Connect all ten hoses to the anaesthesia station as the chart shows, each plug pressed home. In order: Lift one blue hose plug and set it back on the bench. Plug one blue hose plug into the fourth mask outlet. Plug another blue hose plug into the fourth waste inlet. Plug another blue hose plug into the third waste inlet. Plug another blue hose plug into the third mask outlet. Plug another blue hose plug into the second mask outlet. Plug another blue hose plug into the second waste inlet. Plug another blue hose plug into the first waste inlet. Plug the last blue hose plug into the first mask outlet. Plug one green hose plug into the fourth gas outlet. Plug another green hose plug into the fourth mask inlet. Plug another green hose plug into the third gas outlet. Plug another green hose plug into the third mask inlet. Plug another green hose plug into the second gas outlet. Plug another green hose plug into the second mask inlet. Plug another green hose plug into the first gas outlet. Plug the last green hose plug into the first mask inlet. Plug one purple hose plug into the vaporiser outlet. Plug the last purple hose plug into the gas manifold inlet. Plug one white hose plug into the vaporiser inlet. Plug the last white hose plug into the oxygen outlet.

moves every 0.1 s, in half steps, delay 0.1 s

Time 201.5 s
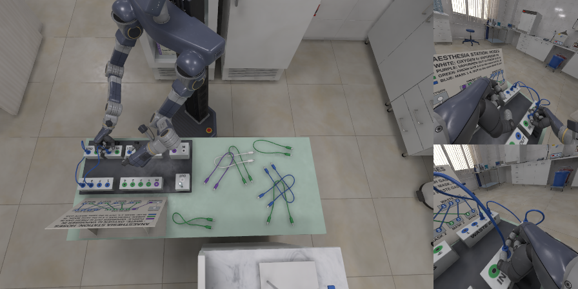C569 R364790345524573436407499464003t520533607i519557607m507545563r490543556l478542551e361772463 L408743328432564536547500588014t518473607i518433608m506456574r490460566l478461559e434766381

Rt500499500i499501500
R502496504t500497501i497502500
R499488512t500496500i498503500
R495480518t500494499i499506499m500500501r500500501l500500501
R494484516t498496500i498509499m500499505r500498504l501498503
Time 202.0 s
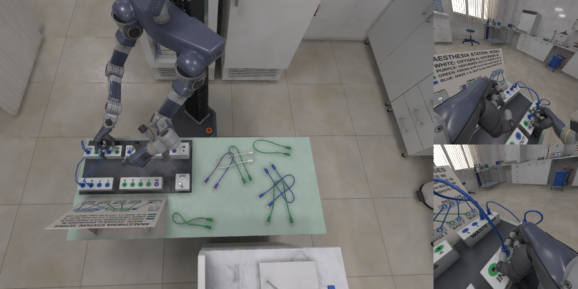C569 R364789347524573436407499463008t520529607i519560608m507545563r490543556l478542551e361773464 L408743328432564536547500588014t518473607i518433608m506456574r490460566l478461559e434766381

R498492506t498498499i499507499m500499506r500499503l501498505
Ri499503500m500500506r500498506l501499504
Rt499500499m500500506l500500503
Rt499500500m500500505r500500504l500500503
Rm500499504r500500502l500500502 L502496501499500502500
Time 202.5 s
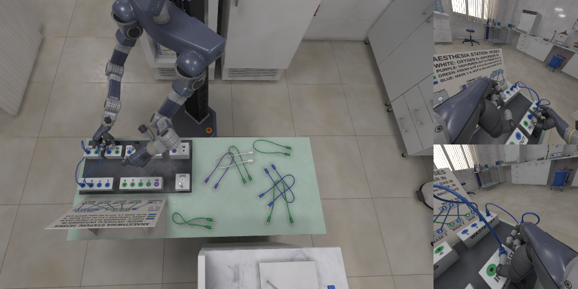C569 R364787348524573436407499464014t518526606i517567607m507544571r490540563l478540557e360773465 L408743328432564536547500588014t518473607i518433608m506456574r490460566l478461559e434766381

Rr500500502 L499486497496500502500
Rr500500502l501500501 L498474492492498504500e505496489
Rr500500502 L498460489488498507500e510496482
L497448486483498510500e510494475
Rl500499501e491496499 L495434482479496513500e510490471
